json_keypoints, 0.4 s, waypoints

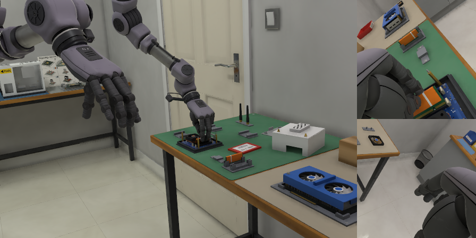R 401 -300 303, 0 0 -100, 100 0 0, 96, tips 15 -12 123, 26 105 124, 5 106 125, -16 106 122, -40 102 103. L 229 347 42, 5 -4 -100, -91 42 -7, 0, tips 13 -53 118, 22 -64 128, 5 -62 129, -12 -43 56, -28 -40 51. Base. Camera 893 -809 475, -53 81 -26, 84 53 -7
{"right": {"points": [400.9, -300.1, 423.5, 343.0, -300.1, 303.4, 459.0, -300.0, 303.5], "thumb": [15.0, -12.1, 123.1], "index": [25.9, 105.4, 124.4], "middle": [5.0, 106.3, 125.3], "ring": [-16.1, 106.2, 121.7], "little": [-39.7, 102.0, 103.2]}, "left": {"points": [222.9, 352.3, 161.5, 220.3, 351.6, 41.1, 238.4, 343.3, 42.4], "thumb": [13.2, -52.6, 118.4], "index": [21.9, -64.1, 128.0], "middle": [5.0, -62.5, 128.6], "ring": [-11.7, -42.5, 56.1], "little": [-27.7, -39.9, 50.5]}, "base": [0.0, 0.0, 0.000]}

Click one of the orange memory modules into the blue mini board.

{"right": {"points": [400.0, -300.0, 422.9, 342.1, -300.0, 302.9, 458.1, -299.9, 303.0], "thumb": [15.0, -12.0, 123.1]}, "left": {"points": [217.7, 353.1, 146.8, 214.4, 352.6, 26.4, 232.5, 344.1, 27.6], "thumb": [23.6, -89.9, 87.2], "index": [18.2, -20.6, 105.9], "middle": [5.0, -25.2, 103.7], "ring": [-11.8, -42.5, 56.2], "little": [-27.4, -39.5, 50.7]}, "base": [0.1, 0.1, 0.000]}
